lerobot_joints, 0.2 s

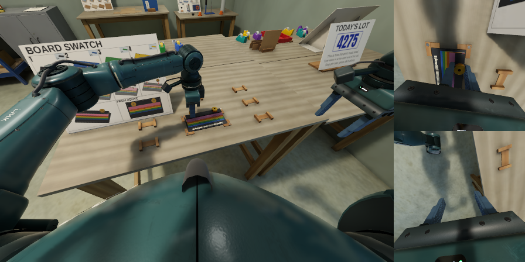R joints 137 82 -123 119 -78 99 116, 350 -372 151, 0 0 -100, 98 19 0, 70. L joints 85 13 -87 77 85 -91 161, 505 20 42, 0 0 -100, 99 12 0, 24. Torso joints 377. Base. Head 0 52. Camera 105 0 418, 62 0 -78, 0 -100 0
{"right_j1.pos": 136.5, "right_j2.pos": 81.5, "right_j3.pos": -122.6, "right_j4.pos": 119.0, "right_j5.pos": -77.7, "right_j6.pos": 98.7, "right_j7.pos": 115.7, "right_grip.pos": 63, "left_j1.pos": 85.3, "left_j2.pos": 13.3, "left_j3.pos": -87.1, "left_j4.pos": 77.4, "left_j5.pos": 85.3, "left_j6.pos": -90.7, "left_j7.pos": 160.8, "left_grip.pos": 22, "t1.pos": 376.6, "forward.pos": 0.0, "left.pos": 0.0, "turn_left.pos": 0.0, "pan.pos": 0.1, "tilt.pos": 51.5}

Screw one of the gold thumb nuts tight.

{"right_j1.pos": 136.5, "right_j2.pos": 81.5, "right_j3.pos": -122.6, "right_j4.pos": 119.0, "right_j5.pos": -77.7, "right_j6.pos": 98.7, "right_j7.pos": 115.7, "right_grip.pos": 63, "left_j1.pos": 84.9, "left_j2.pos": 13.2, "left_j3.pos": -87.3, "left_j4.pos": 77.3, "left_j5.pos": 84.8, "left_j6.pos": -90.3, "left_j7.pos": 160.9, "left_grip.pos": 14, "t1.pos": 376.6, "forward.pos": 0.0, "left.pos": -0.1, "turn_left.pos": 0.0, "pan.pos": 0.1, "tilt.pos": 51.5}
